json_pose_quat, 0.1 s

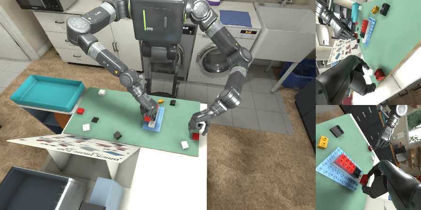R 529 39 89, 42 -5 -91, 13 99 0, 16, tips 16 25 124, 15 66 125, 7 45 62, -10 43 56, -22 41 51. L 559 291 66, 59 -1 -81, 1 100 0, 30, tips 15 -16 124, 15 -78 125, 6 -43 74, -10 -41 66, -21 -39 60. Base. Camera 930 170 781, -57 -11 -81, -18 98 -1
{"right": {"position": [0.529, 0.039, 0.089], "rotation": [0.216, 0.062, 0.974, -0.013], "gripper": 0.016, "thumb": [0.016, 0.025, 0.124], "index": [0.015, 0.066, 0.125], "middle": [0.007, 0.045, 0.062], "ring": [-0.010, 0.043, 0.056], "little": [-0.022, 0.041, 0.051]}, "left": {"position": [0.559, 0.291, 0.066], "rotation": [0.308, 0.007, 0.951, -0.001], "gripper": 0.030, "thumb": [0.015, -0.016, 0.124], "index": [0.015, -0.078, 0.125], "middle": [0.006, -0.043, 0.074], "ring": [-0.010, -0.041, 0.066], "little": [-0.021, -0.039, 0.060]}, "base": [0.000, 0.000, 0.000]}

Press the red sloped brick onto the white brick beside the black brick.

{"right": {"position": [0.532, 0.050, 0.088], "rotation": [0.216, 0.024, 0.976, -0.006], "gripper": 0.000, "thumb": [0.017, 0.039, 0.120], "index": [0.017, 0.050, 0.120], "middle": [0.007, 0.044, 0.063], "little": [-0.021, 0.041, 0.051]}, "left": {"rotation": [0.308, 0.006, 0.951, -0.001]}}
